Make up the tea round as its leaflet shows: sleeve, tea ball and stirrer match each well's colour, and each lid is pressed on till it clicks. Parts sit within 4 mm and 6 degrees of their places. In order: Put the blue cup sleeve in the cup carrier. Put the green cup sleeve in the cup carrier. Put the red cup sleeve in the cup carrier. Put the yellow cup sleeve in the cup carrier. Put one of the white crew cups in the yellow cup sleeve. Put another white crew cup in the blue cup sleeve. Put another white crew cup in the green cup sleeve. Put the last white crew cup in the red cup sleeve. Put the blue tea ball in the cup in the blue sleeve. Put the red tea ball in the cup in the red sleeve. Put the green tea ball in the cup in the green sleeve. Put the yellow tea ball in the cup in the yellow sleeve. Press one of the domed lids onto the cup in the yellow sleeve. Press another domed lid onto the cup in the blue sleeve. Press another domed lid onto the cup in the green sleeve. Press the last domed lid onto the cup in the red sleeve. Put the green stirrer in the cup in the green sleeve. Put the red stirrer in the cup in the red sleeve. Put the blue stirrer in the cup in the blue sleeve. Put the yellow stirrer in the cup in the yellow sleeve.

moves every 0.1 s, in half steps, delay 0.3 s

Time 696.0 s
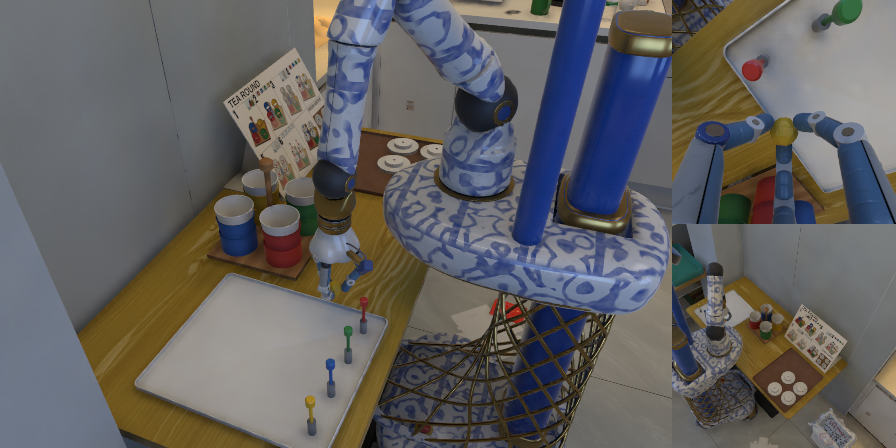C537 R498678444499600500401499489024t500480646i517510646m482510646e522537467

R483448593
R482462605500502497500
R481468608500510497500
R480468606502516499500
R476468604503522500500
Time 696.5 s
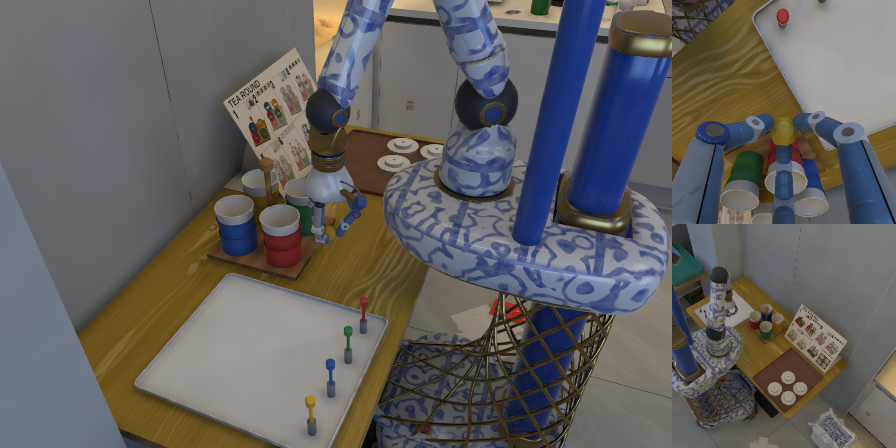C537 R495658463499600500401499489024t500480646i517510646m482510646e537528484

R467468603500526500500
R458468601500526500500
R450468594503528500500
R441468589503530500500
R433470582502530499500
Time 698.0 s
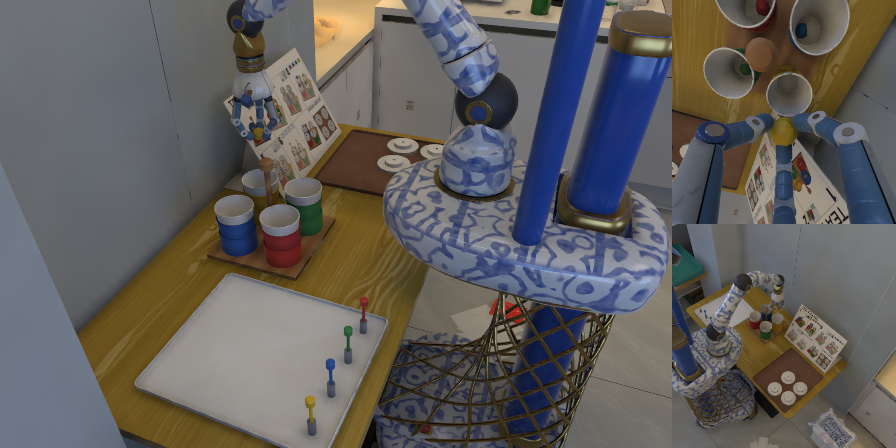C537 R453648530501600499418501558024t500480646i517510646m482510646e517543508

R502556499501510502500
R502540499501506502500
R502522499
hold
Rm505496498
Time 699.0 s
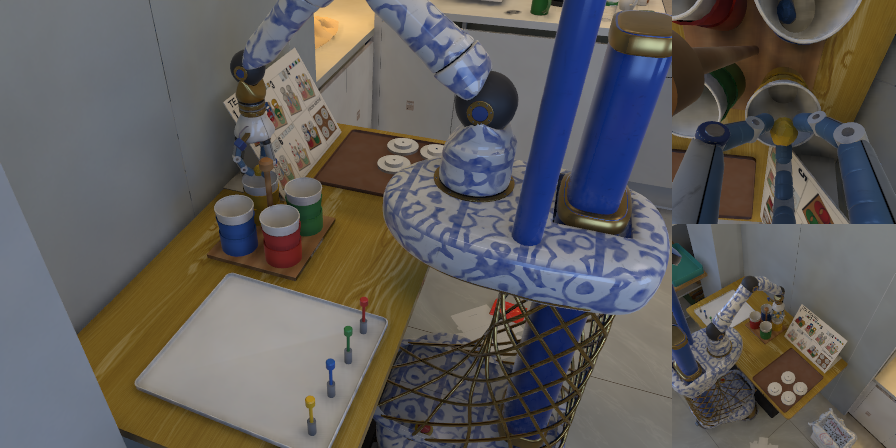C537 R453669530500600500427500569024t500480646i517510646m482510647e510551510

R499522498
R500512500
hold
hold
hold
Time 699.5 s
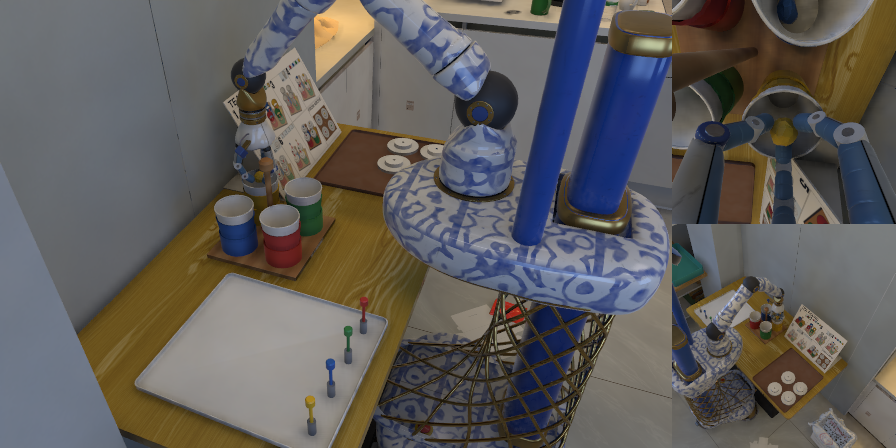C537 R452674530500600500427500569024t500480646i517510646m482510647e507554511

Rt500502499i498499499m503498498
Rt500501500i499500500m501500500
Rt500499500i501500500m499501500
Rt500498500i501501500m498501500
Rt500497500i502501500m498501500
Rt500497500i503502500m498501500
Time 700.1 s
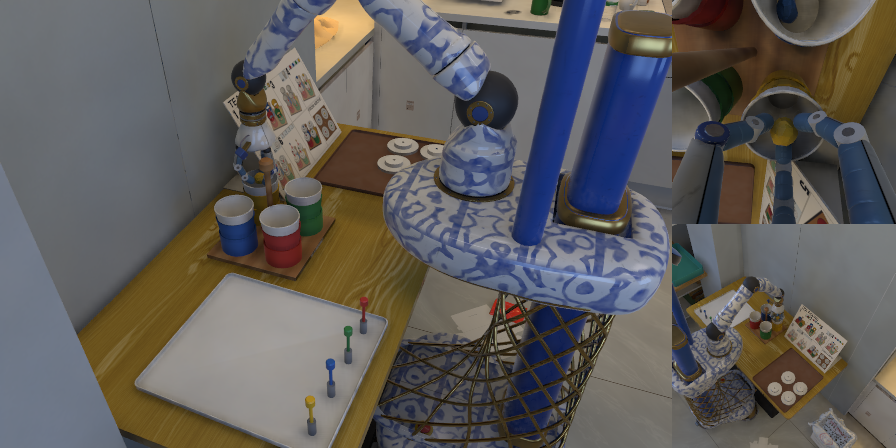C537 R453674530500600500427500569026t500479646i517510647m481511647e507554511

Rt500496500i505503500m496502500
Ri505503500
Rt500497500
Rm499501500
R500492500500502500500
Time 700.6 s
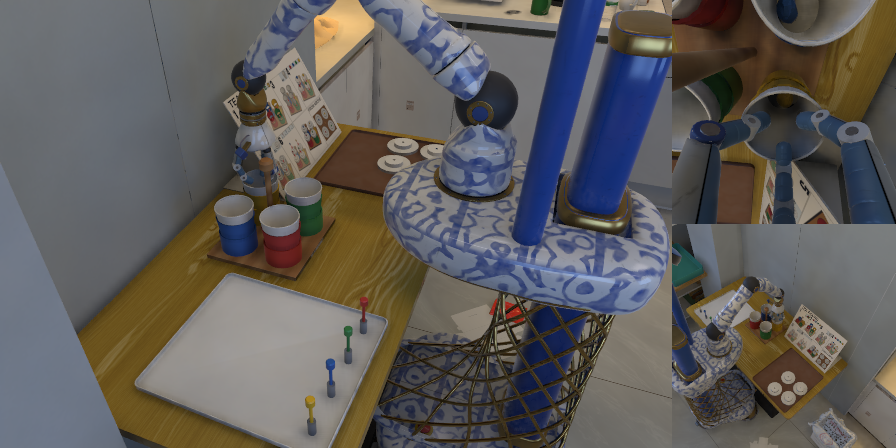C537 R453674530500600500427500569035t500475646i521512647m478512647e507554511

R500476500
R500464500
R502460499
R500470500
R500486500
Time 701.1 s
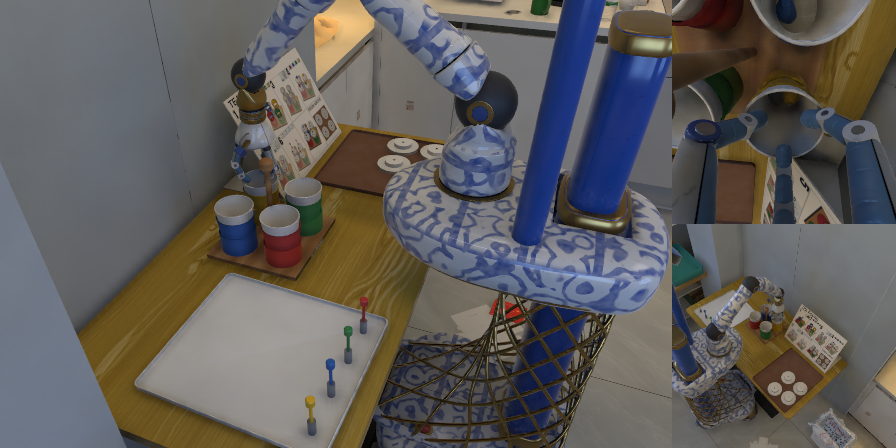C537 R452671530499600500428499569039t500472646i524514647m476514647e509552510

hold
hold
R513494510t500494500i505503500m495503500
R527490524t500489500i510505500m490506500
R540494537500502500500t500488500i511506500m489506500
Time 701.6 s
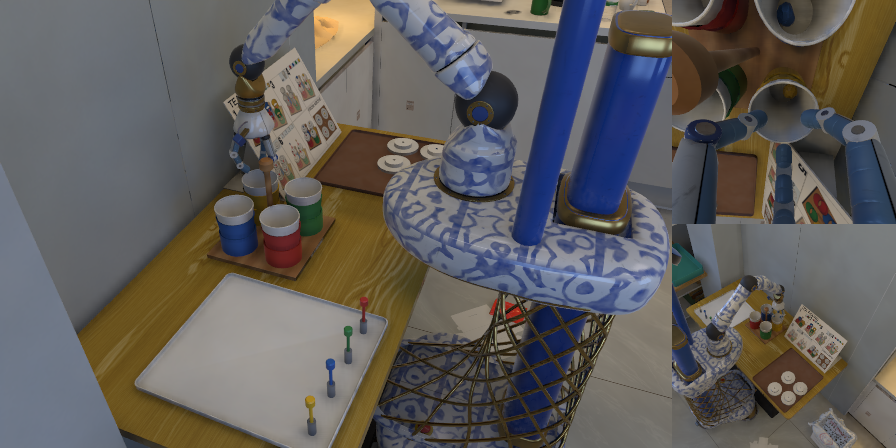C537 R453666530500600500428500569039t500472646i524514647m476514647e511550509

R549502545500504500500
R559508555499504498500
R569510563499504498500
R574514569500506500500
R578516571500506500500
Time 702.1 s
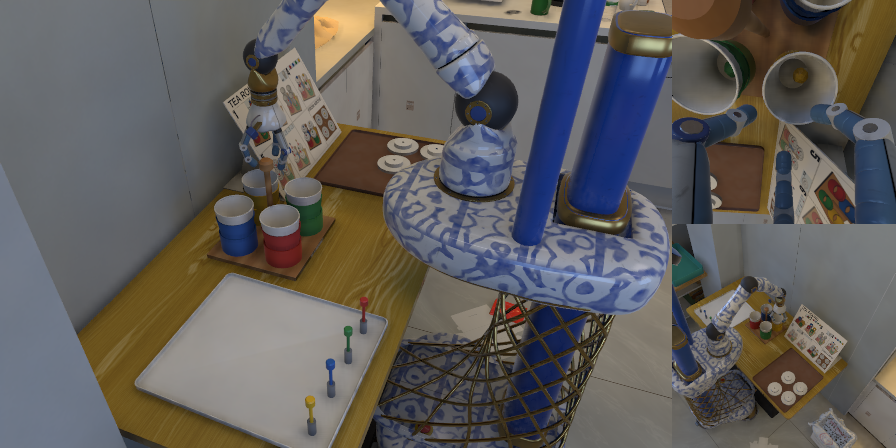C537 R462666538499600500429499570064t500460646i535520647m465520647e517547514

R579518573500506500500
R579520573502506499500
R579520573502506499500
R580520571499506498500
R580520571499508498500
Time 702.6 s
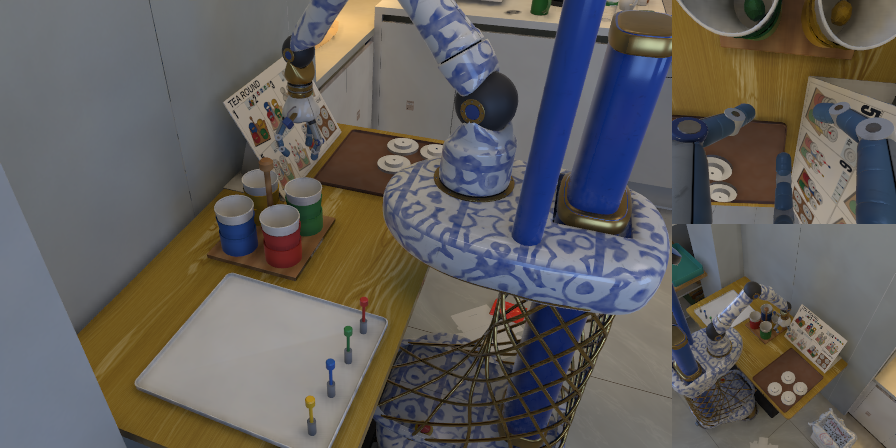C537 R482670558499600500433500574066t500459646i536520647m464520647e525546525

R578520571502508499500
R578522571502506499500
R579522573500506500500
R579522573500508500500
R578522571502508499500e545526546
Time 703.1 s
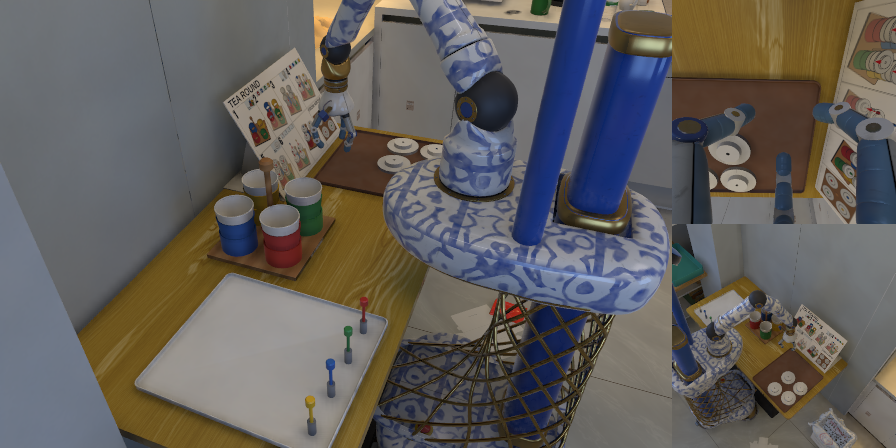C537 R503676577500600500438500578066t500459646i536520647m464520647e535550537

R578524571502506499500e546530545
R578524571503506500500
R576526569501506502500
R575526568500506500500
R573526565502506499500
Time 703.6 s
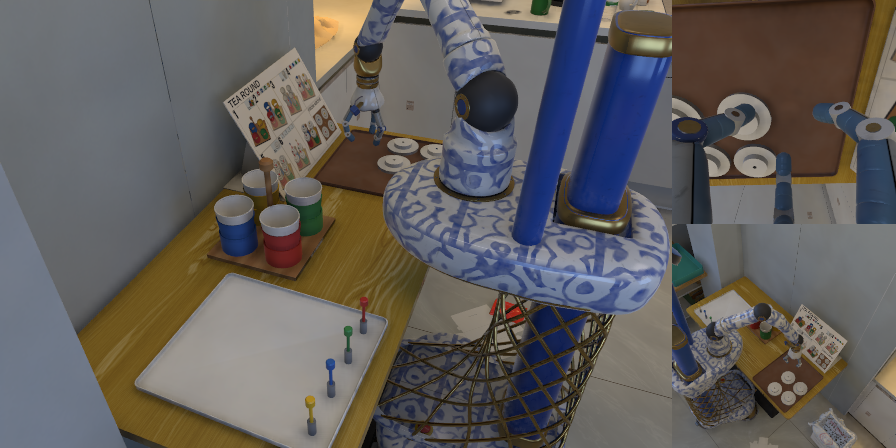C537 R524682597500600499443501582066t500459646i536520647m464520647e547558550

R566524560
R556524550502502499500
R547524542502504499500
R534522532
R522520521
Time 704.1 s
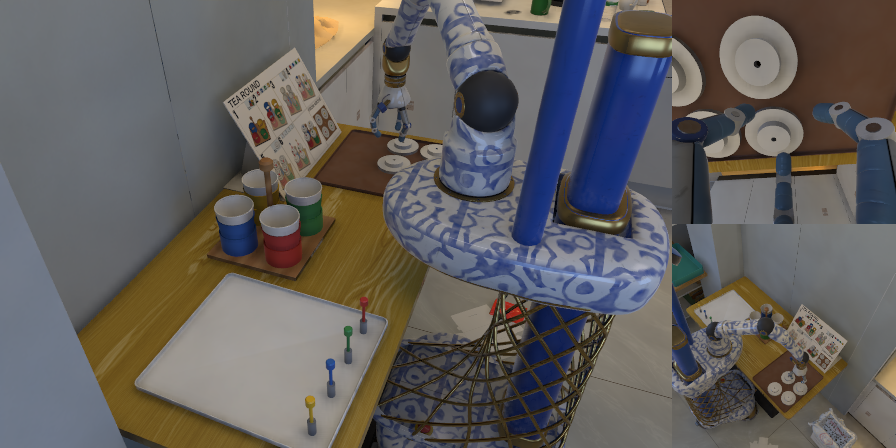C537 R543689614500600499446500584066t500459646i536520647m464520647e557570559

R513512510
hold
R500500500
hold
hold
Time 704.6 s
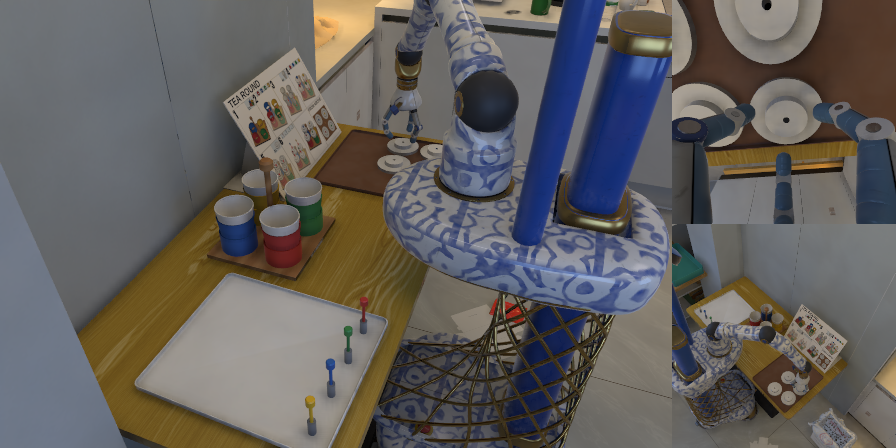C537 R550694621500600500448500585066t500459646i536520647m464520647e560575562

hold
R497498500
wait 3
R500508503
R497518505
R498524504
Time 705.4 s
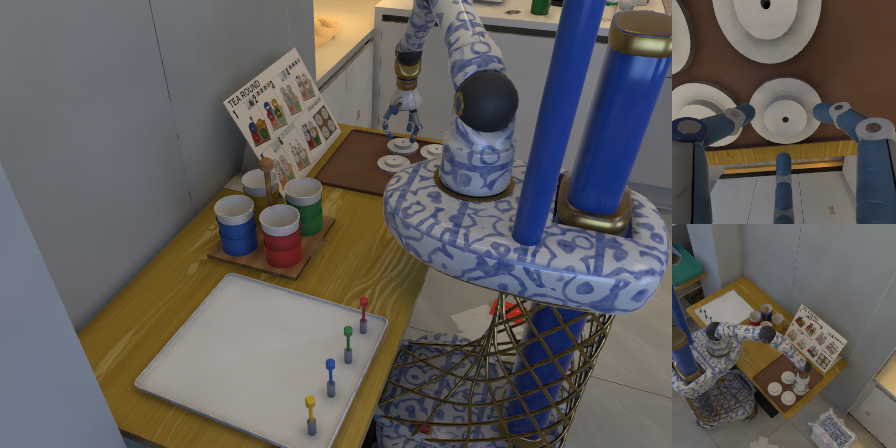C537 R549694621500600500448500585066t500459646i536520647m464520647e559575562

R498526501
R500524500
R501518502
R500510500
hold
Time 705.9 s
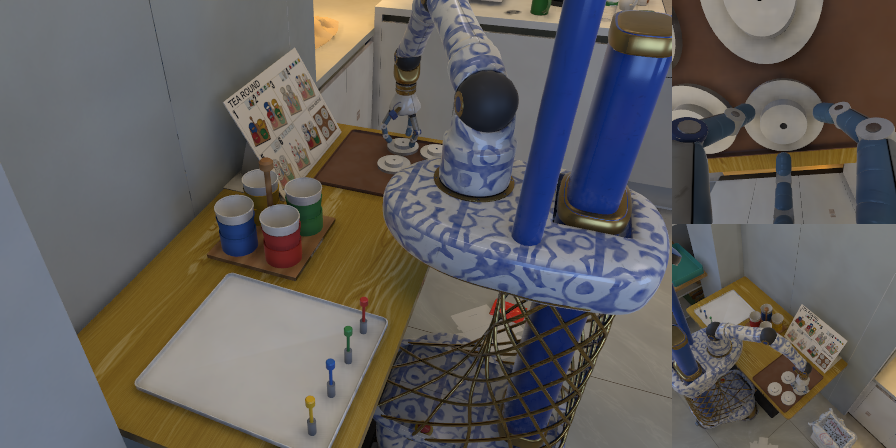C537 R549699621500600500448500585066t500459646i536520647m464520647e559580564

hold
R502502499t500505500i495498500m505497500
Rt500511500i490495500m510495500
Rt500511500m510495500
Rt500505500i491495500m505497500
Rt500499500i496498500m500500499
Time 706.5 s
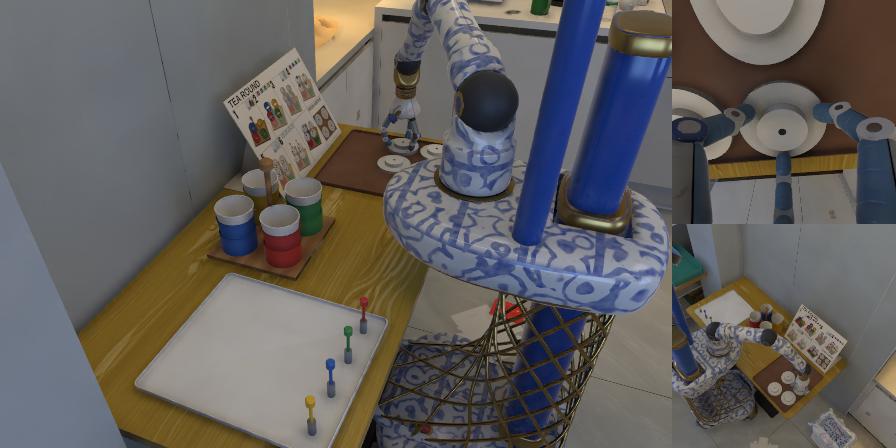C537 R549701622500600500448500585062t500462646i535520647m466519647e559581564

Rt500504499i498499499m505496498
Rt500512496i490494496m514491495
Rt500519494i482490492m522487491
R499492498t500519493i480488491m523486489
R499474498m522486490
R492458496
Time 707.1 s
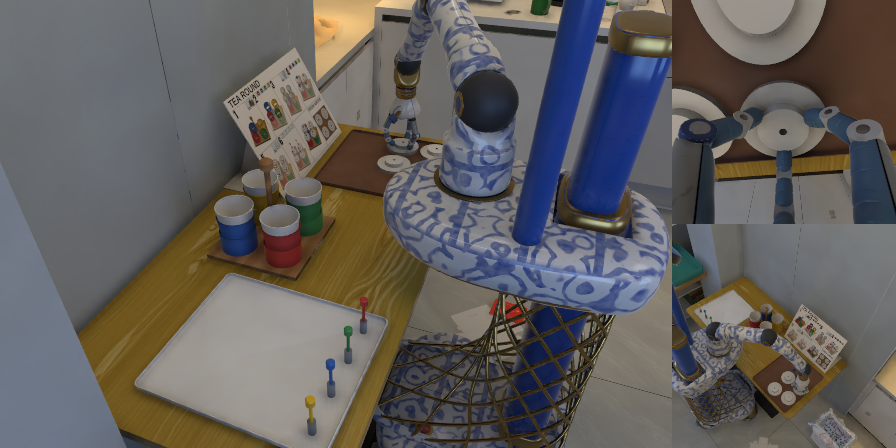C537 R549701622500600500448500585046t500469646i526515646m473516646e559581564

R478448489498498501500
R462446479498496501500
R444448468500496500500
R427454461500494500500
R418460456500492500500
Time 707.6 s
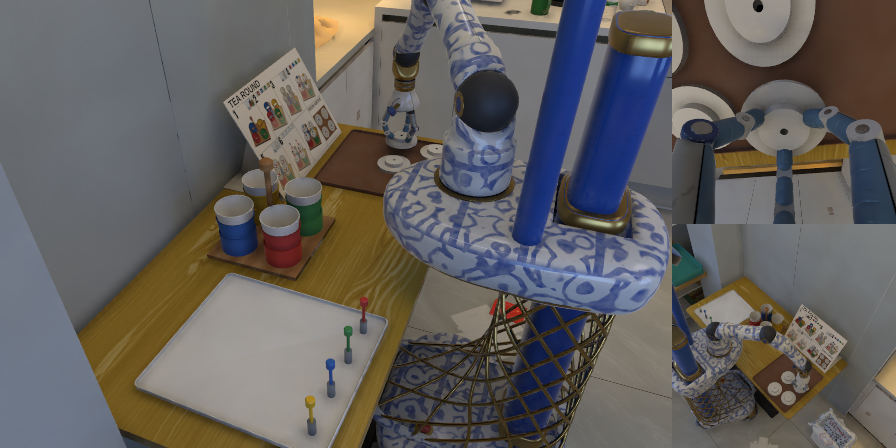C537 R546692620500600500447500585044t500470646i526515646m474516646e557572560

R413464452500492500500
R409466450497494500500
R410470449497492500500
R412472448498492501500
R412472445500492500500
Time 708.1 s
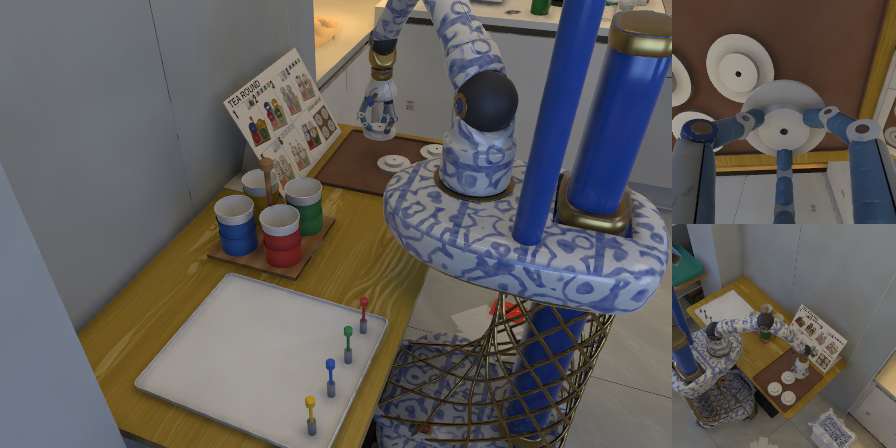C537 R525680608500600501442499581044t500470646i526515646m474516646e545561551

R414472441500492500500
R417472438498492501500
R420472436498492501500
R422472432500490500500
R424470431500490500500
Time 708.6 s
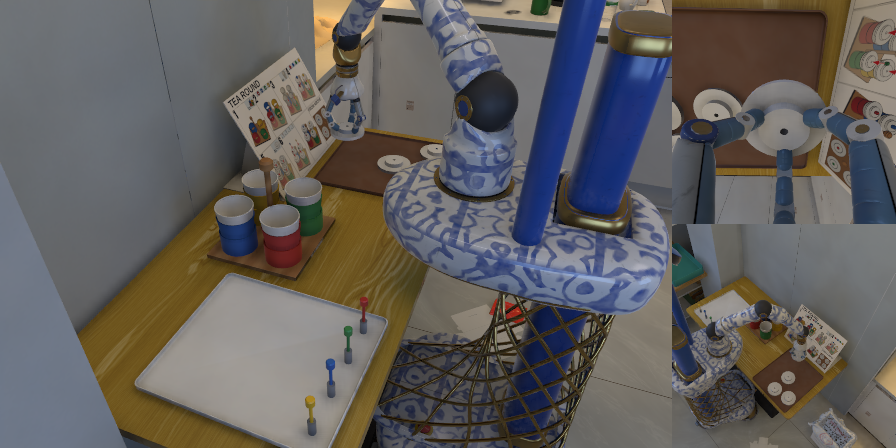C537 R502673593500600500436500577044t500470646i526515646m474516646e534554541

R428472427498492501500
R431472424498492501500
R433472420499492498500
R435472419499492498500
R439474418498492501500
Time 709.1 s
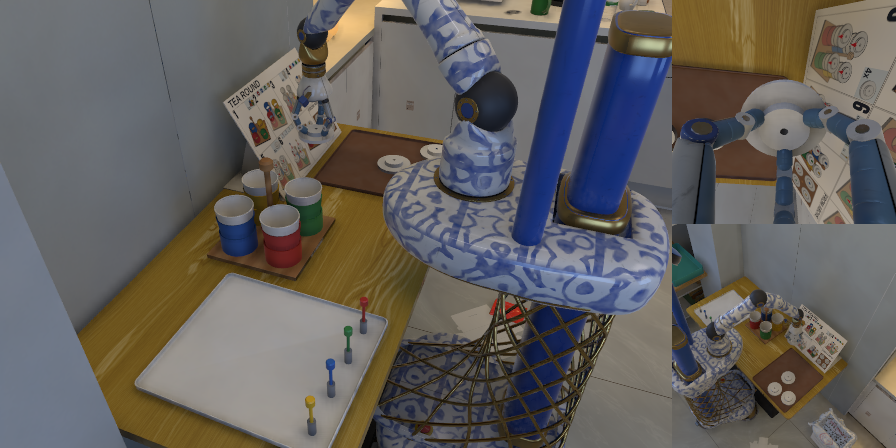C537 R482665574499600500430499571044t500470646i526515646m474516646e526549530

R441474417498492501500m520485490
R442476418500494500500
R444480424500494500500
R453486432500494500500
R459492443498496501500
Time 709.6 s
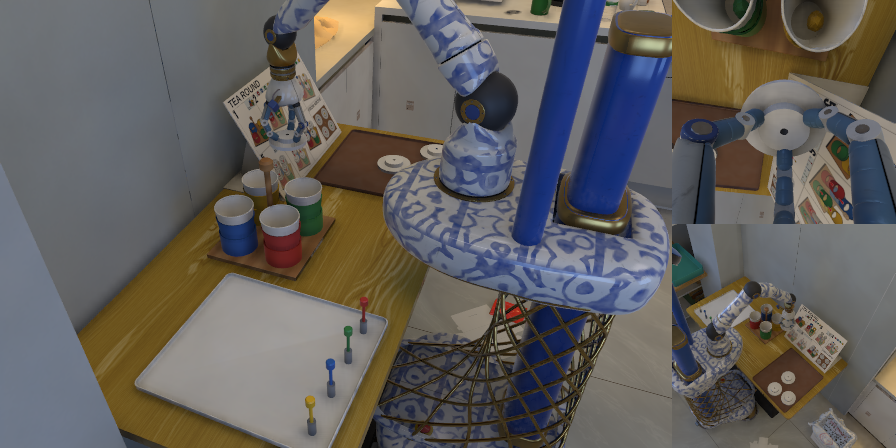C537 R465658552500600500425500566044t500470646i526515646m474515646e520545518

R468498454498496501500
R476508468e488506494
R485510478e490506500
Re496504501
hold
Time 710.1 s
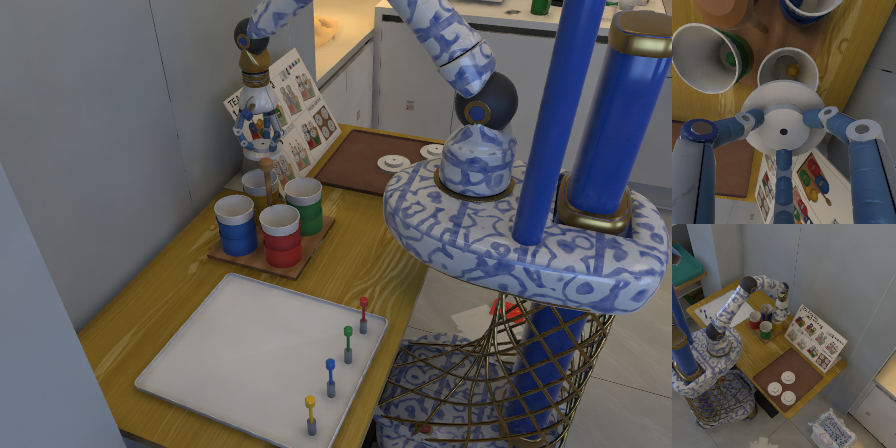C537 R454655536500600500422500563044t500470646i526515646m474515646e516546512

R501500502
hold
hold
R501508494
R498518488
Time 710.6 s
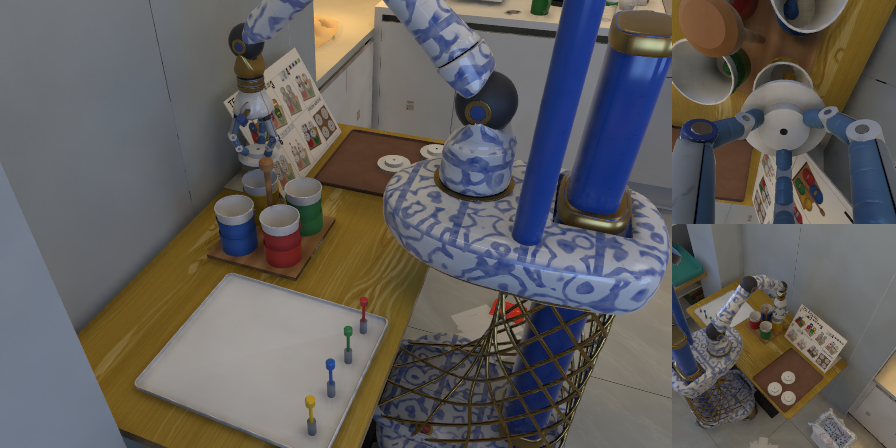C537 R453657534500600500422500563044t500470646i526515646m474515646e515546512

R497526484
R499530486
R500534490
R499536493
R500532497
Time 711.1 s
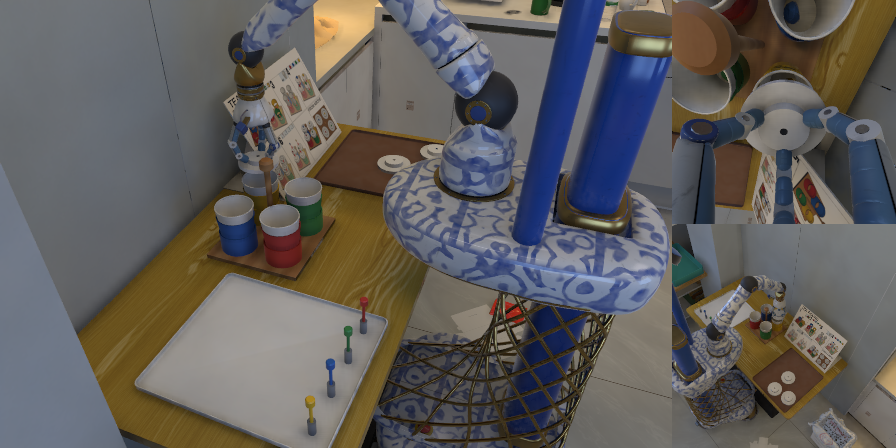C537 R453662531500600500422500563044t500470646i526515646m474515646e513548511

R500526500
R500520500
R500516500
R500516500
R500516500
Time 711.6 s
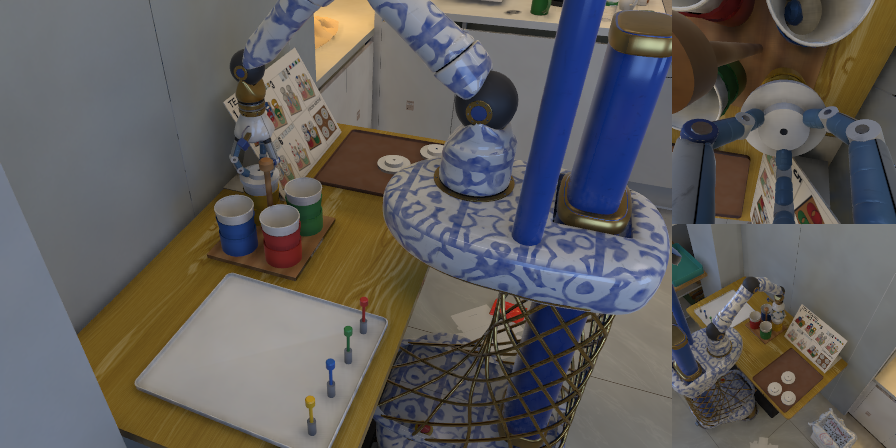C537 R453670530500600500422500563044t500470646i526515646m474515646e510552512

R500520500
R500524500m522487490
R500526500
R500530500
hold
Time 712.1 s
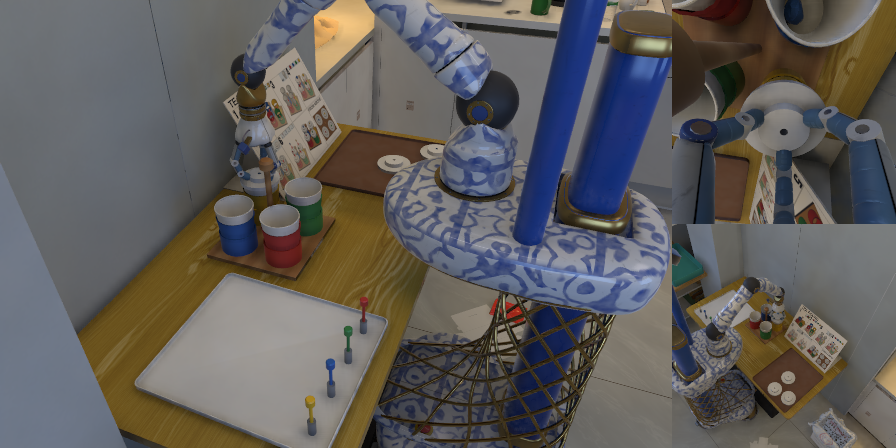C537 R453671530500600500422500563044t500470646i526515645m474515646e509553512

hold
R500522500
R500512500
R500500500
R500486500
R500472500
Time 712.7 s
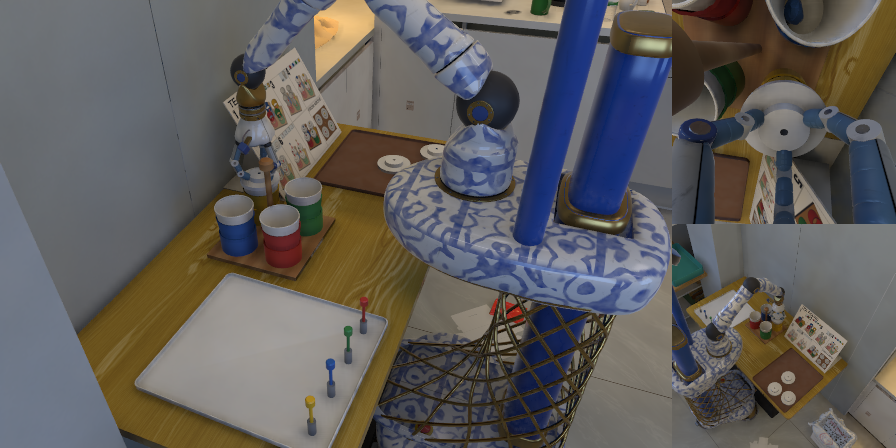C537 R453671530500600500422500563044t500470645i526515645m474515646e509553512

R501464502
R501468504
R501476504
R500486503
hold
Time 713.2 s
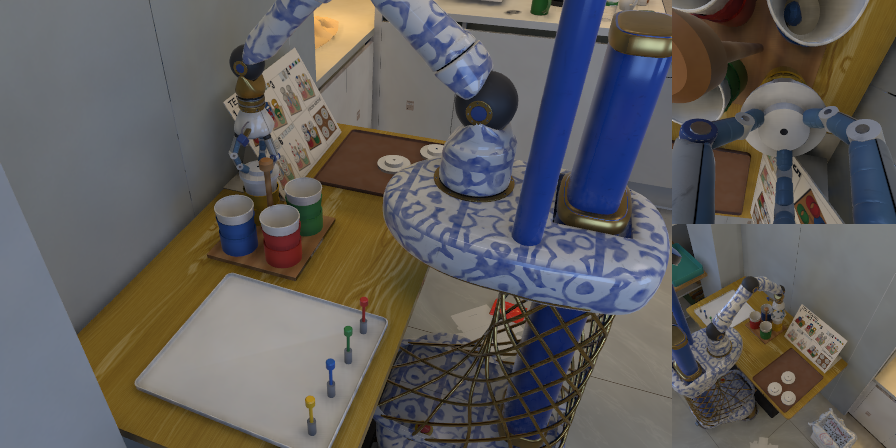C537 R453665531500600500422500563044t500470646i526514646m474516646e512550511

R500500500
hold
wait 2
R500510497
R499520496
R499528496
